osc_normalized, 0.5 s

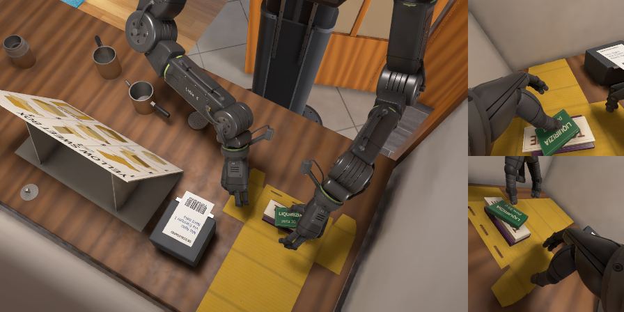R 468 26 829, -6 18 -98, 98 22 -2, 57, tips 12 5 105, 20 74 106, 5 74 105, -8 34 56, -17 33 50. L 533 151 867, 4 -43 -90, -100 -9 0, 63, tips 12 -2 105, 20 -77 105, 6 -77 106, -8 -34 55, -18 -33 50. Base. Camera 801 88 1758, -40 -12 -91, -33 94 3

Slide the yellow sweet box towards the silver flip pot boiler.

[0.012, 0.006, -0.050, 0.000, 0.000, 0.000, -0.40, 0.000, 0.000, 0.000, 0.000, 0.000, 0.000, 0.000, 0.000, 0.000, 0.000, 0.000, 0.000, 0.000, 0.000, 0.000, 0.326, -0.038, -0.021, 0.406, 0.084, -0.396, -0.56, 0.000, 0.000, 0.000, 0.000, 0.000, 0.000, 0.000, 0.000, 0.000, 0.000, 0.000, 0.000, 0.000, 0.000, 0.000, 0.000, 0.000, 0.000]
